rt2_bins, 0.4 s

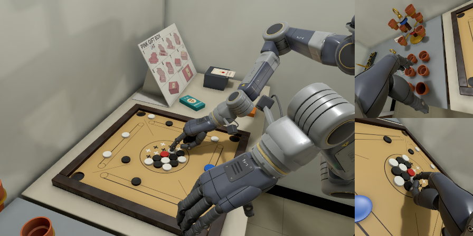R 494 -321 18, 16 -2 -99, 97 -17 16, 0, tips 33 78 95, 29 110 121, 5 41 64, -10 37 59, -22 37 54. L 540 100 227, 0 0 -100, -100 0 0, 96, tips 15 12 123, 21 -106 124, 4 -106 125, -13 -107 122, -28 -104 102. Base. Camera 670 379 614, -15 -83 -54, -99 15 5

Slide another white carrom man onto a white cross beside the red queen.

0 131 128 134 128 128 128 255 128 128 128 127 128 128 128 128 128 128 128 128 128 128 128 128 128 128 128 128 128 0 128 128 128 128 128 128 128 128 128 128 128 128 128 128 128 128 128 128
